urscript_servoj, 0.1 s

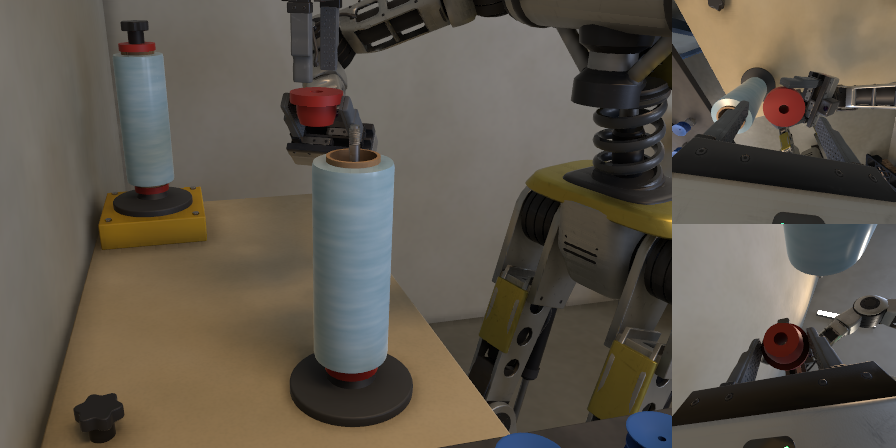R joints 63 47 -114 105 -104 -81 -24, 429 -101 322, 53 53 67, -71 71 0, 62. L joints 107 -6 -90 67 -74 94 -151, 429 -100 371, 0 -1 -100, -71 -71 0, 94. Torso joints 450. Base. Camera 787 581 470, -46 -81 -36, -87 49 0
servoj([1.0948, 0.8146, -1.9982, 1.8279, -1.8169, -1.4162, -0.4126]) # right
rq_move(111) # right
servoj([1.8676, -0.1048, -1.5729, 1.1747, -1.2858, 1.6472, -2.6335]) # left
rq_move(38) # left
set_torso([0.450])
set_base([0.000, 0.000, 0.0000])

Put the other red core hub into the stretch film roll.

rq_move(143) # right
servoj([1.8358, -0.0987, -1.5936, 1.2008, -1.3076, 1.6142, -2.6216]) # left
set_base([0.000, 0.000, -0.0001])
